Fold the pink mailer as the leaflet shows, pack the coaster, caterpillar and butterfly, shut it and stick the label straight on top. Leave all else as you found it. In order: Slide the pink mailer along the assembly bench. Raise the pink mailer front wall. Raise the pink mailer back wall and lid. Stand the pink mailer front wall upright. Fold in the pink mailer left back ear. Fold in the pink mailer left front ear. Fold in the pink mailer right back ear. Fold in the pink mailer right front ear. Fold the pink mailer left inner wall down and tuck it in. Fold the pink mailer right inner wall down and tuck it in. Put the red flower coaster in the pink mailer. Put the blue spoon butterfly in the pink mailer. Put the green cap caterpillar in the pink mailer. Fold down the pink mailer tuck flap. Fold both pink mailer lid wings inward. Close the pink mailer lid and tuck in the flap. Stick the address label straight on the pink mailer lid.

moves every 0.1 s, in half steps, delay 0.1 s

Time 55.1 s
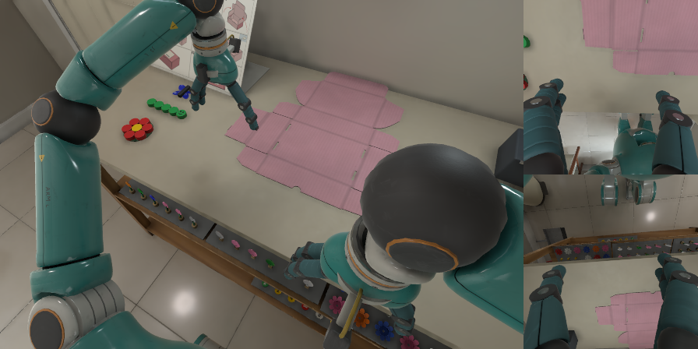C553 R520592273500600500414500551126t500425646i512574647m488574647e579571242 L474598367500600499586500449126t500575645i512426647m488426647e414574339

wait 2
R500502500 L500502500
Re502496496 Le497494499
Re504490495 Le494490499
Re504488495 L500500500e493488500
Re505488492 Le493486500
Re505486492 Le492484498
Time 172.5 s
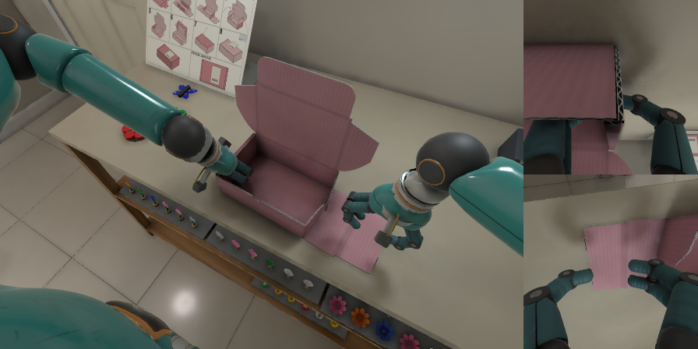C553 R547624307491599505418489556044t500469630i512530630m488530630e581557235 L477634354526590535420499560004t500513629i512491629m488493630e398552356

R509552495 Lt500485490i500507496m500514493
Lt500485489
hold
hold
R500500500
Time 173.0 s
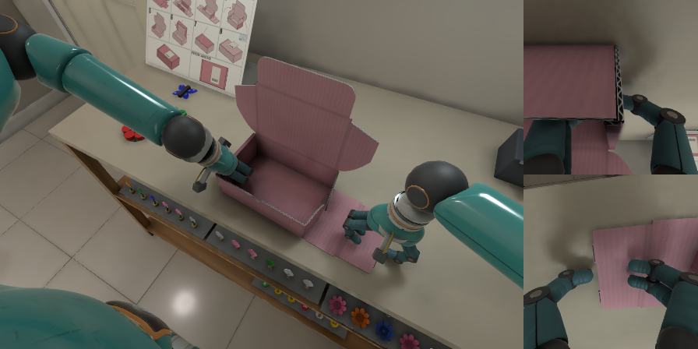C553 R549635306493600504417492556044t500469630i512530630m488530630e581561235 L477634354526590535420499560004t500513629i512491629m488493630e398552356

R500502500
R503512501
R504524502
R503520501
hold
Rt500500501
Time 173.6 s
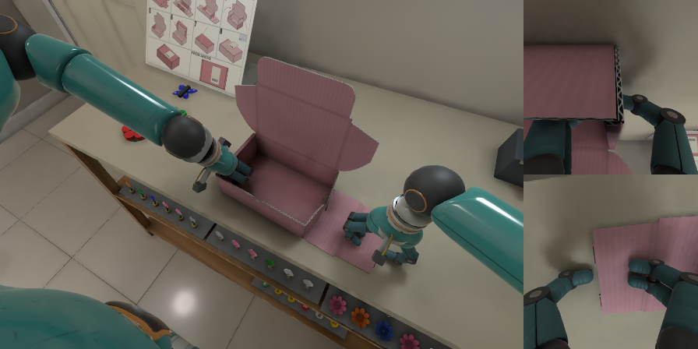C553 R550638306493600504417492556043t500469629i512530630m488530630e581562235 L477634354526590535420499560004t500513629i512491629m488493630e398552356

hold
Rm500500501
Rt500500502i500500501
hold
R494506506
R487506510
R484506512t500501502m500500501
R481506512
R480506513
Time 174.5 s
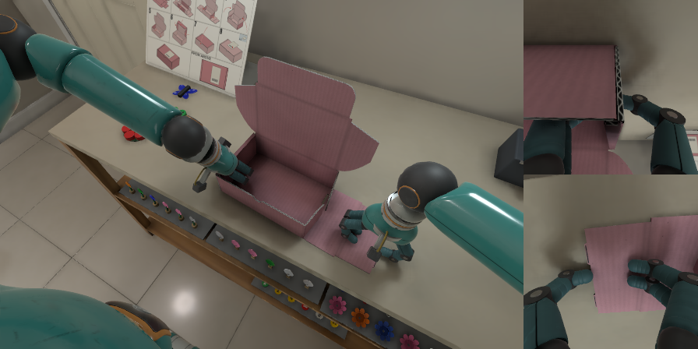C553 R548637307494600504417493556044t500468630i512529631m488529631e580563237 L477634354526590535420499560004t500513629i512491629m488493630e398552356

R478506514t500500501i500499500m500499500
R481500512t500505499i500497499m500497499
R486492508
R488482507503500505500i500501500m500501500 Lt500485488i500506497m500513493
R488470507t500510498i500502500m500502500
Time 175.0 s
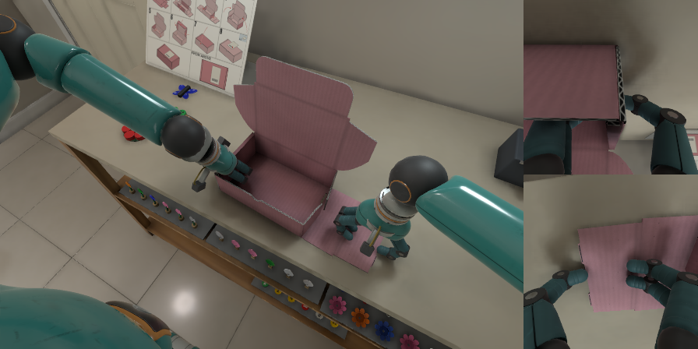C553 R545635309493600504418492556049t500461632i512527630m488527631e580563239 L477634355525590535420499560004t500514629i512492629m488493630e397552356

R483464511504500507500t500512497
R481462514506500510500t500513496e500480500
R476464517508500509500t500515495
R472468520508498509500t500516495
R469474519507498512500t500517495
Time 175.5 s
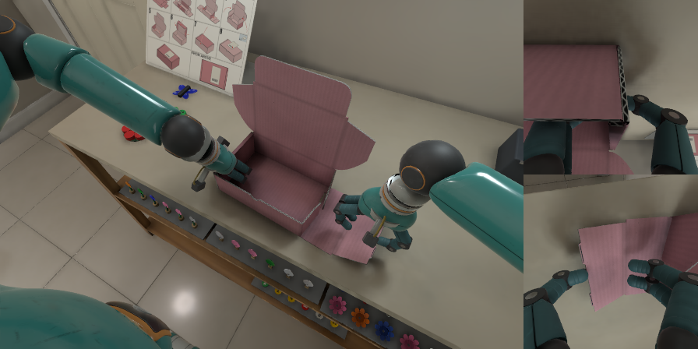C553 R542626311488599508418486556049t500463630i512530631m488529631e580559238 L476634355525590536420499560004t500515629i512493629m488494630e397552356

R473482517507498512500t500516496 Lt500483488i500504498m500511494
R503492498t500514498
R540500473
R556512461502500503500t500499502
R549530465t500492503
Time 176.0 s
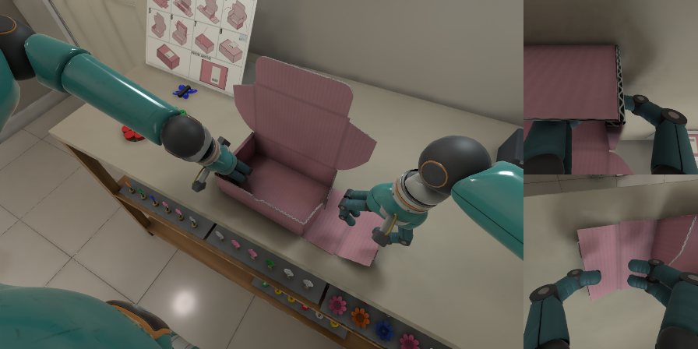C553 R545623309483598511419480555032t500480626i512530631m488529631e581557234 L477634355526590535420499560004t500514629i512492629m488493630e397552356

R524550483501500502500t500490503
R500562500501500502500
R493544507t500496501
hold
R500502500
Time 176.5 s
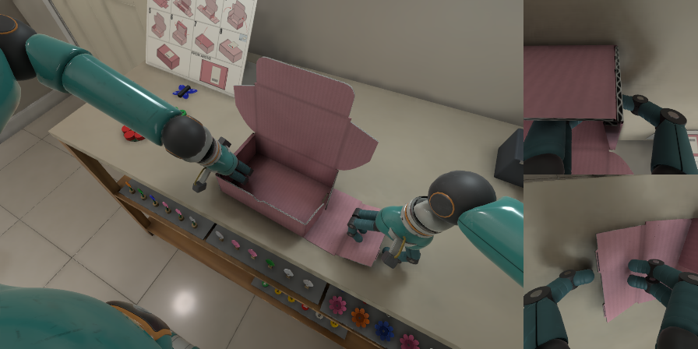C553 R549634306481598512419478554042t500470629i512530630m488529631e582562228 L477634354526590535420499560004t500514629i512492629m488493630e398552356

hold
R498502501
R488502512
R477502524500498500500
R473496524503498505500
R477488519506500510500e498496508
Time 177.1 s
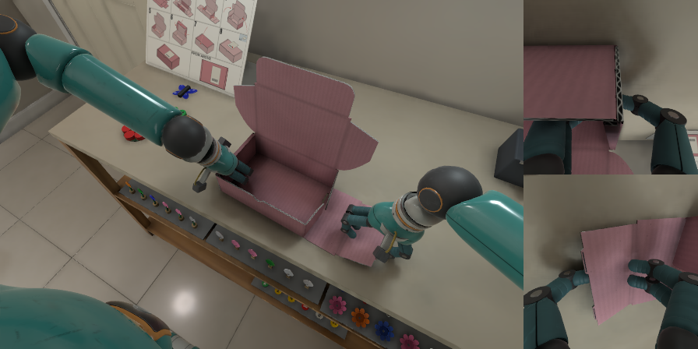C553 R546635309481597512419478554043t500470629i512530630m488529631e582563232 L477634354526590535420499560004t500514629i512492629m488493630e398552356

R477476516513500520500
R474466519521500530500
R472462520524500535500
R470460521523500533500
R467458523517500527500
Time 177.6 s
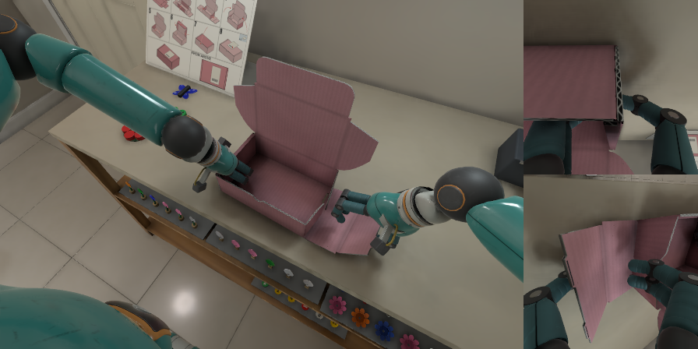C553 R537625315457585528429448547044t500468629i512530630m488529631e582563226 L477634354526590535420499560004t500514629i512492629m488493630e398552356

R464458525513500520500
R459460528
R451464530500500500500t500502501
R448470534496500493500t500502501
R448480534491500489500t500502501e485486571
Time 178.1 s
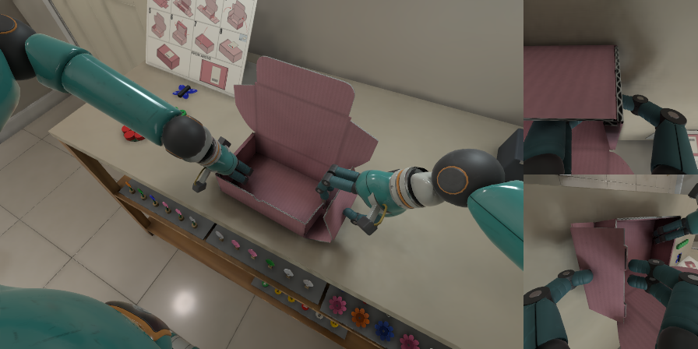C553 R528615322451581533433441545043t500469629i512530630m488529631e582563230 L477634354526590535420499560004t500514629i512492629m488493630e398552356

R450490533488500484500t500501501
R450498533487500480500
R455506530488500481500i500499500
R460510527489500483500t500499502
R470514521492500486500t500498502
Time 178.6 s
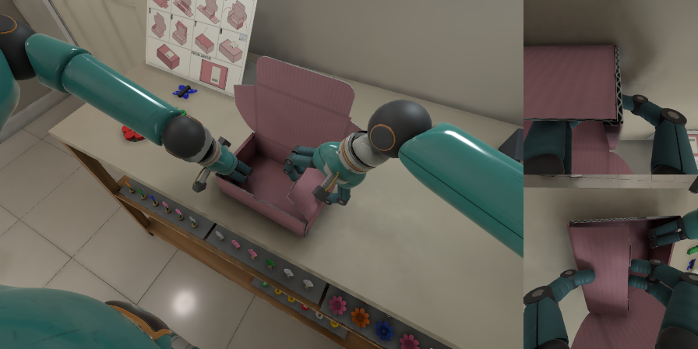C553 R515613330463590524425456550042t500471629i512531631m488529631e576560249 L477634354526590535420499560004t500514629i512492629m488493630e398552356

R479512515494500490500t500499502
R503498498499500498500
R531482478507500507500t500499501
R554480462524498516500
R564484451539496521500e548500360
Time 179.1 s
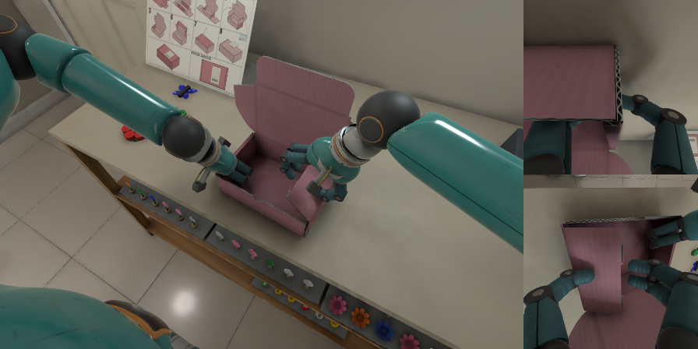C553 R516611329464590525425456549042t500470630i512530631m488529631e575559252 L477634354526590535420499560004t500514629i512492629m488493630e398552356

R571496444545496524500e538498340
R578506440545494527500
R583510440540492522500
R582512442534492517500t500500499
R557510460522496512500
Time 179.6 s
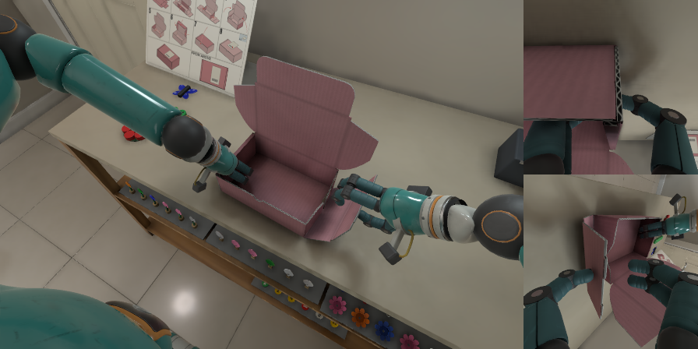C553 R538610313444562554437425520043t500469630i512530631m488529631e582559208 L477634354526590535420499560004t500514629i512492629m488493630e398552356

R524504483509498506500
hold
R498502501
hold
hold
Lt500484487i500505498m500512494
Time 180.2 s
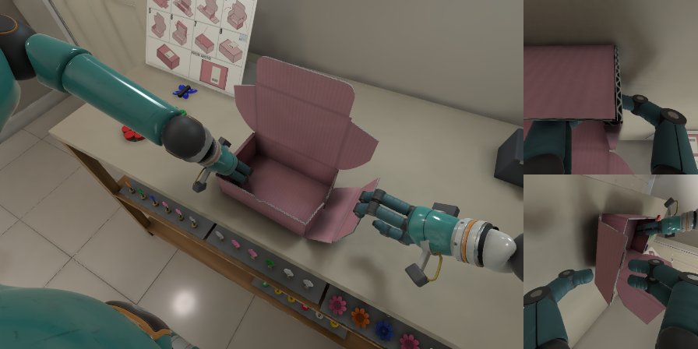C553 R541611311442558556439423516043t500469630i512530631m488529631e582559205 L477634354526590535420499560005t500514629i512491629m488493630e398552356

R498502501
hold
hold
R529514482
R552530466
R536552475
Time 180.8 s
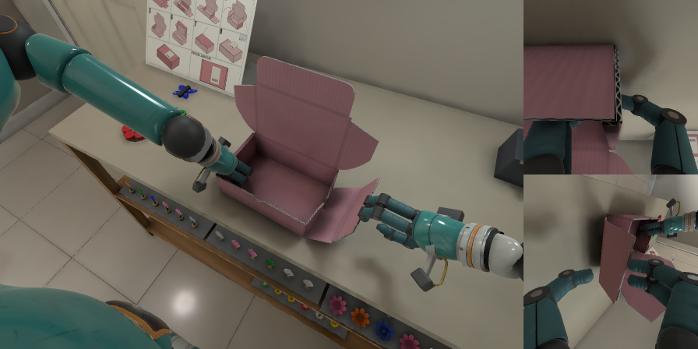C553 R547614307442559556439423517043t500469630i512530631m488529631e581558202 L477634354526590535420499560004t500514629i512491630m488493630e398552356

R502562499504498502500
R467542523507498507500e504544521
R445512536508496514500e503540528
R436492542509496515500e502538534
R435486543508496514500
